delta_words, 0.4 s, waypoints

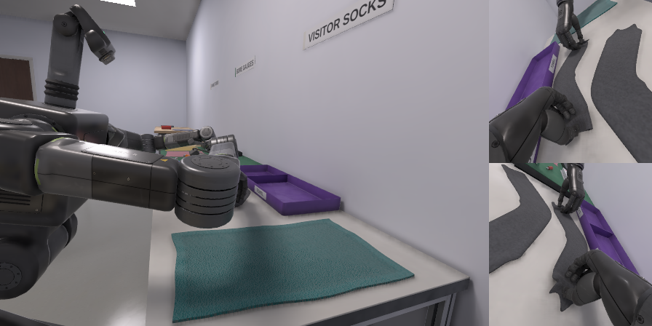R -42 273 779, 0 100 3, 24 -3 97, 15, tips 15 31 125, 21 62 125, 4 60 125, -12 60 122, -28 62 110. L -110 273 1059, 2 100 -2, -66 3 75, 18, tips 15 -28 124, 21 -62 125, 4 -60 125, -12 -61 122, -28 -62 110. Base. Camera 1109, 1 18 98, 100 -4 0

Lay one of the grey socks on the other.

R right 2 down 3 away 7 tipaway 0 close 15t500508500i500493500m500492500r500490500l500490500 L right 4 down 4 near 6 tipaway 0 close 13t501494500i500507500m500508500r500508500l500510500 B500500500
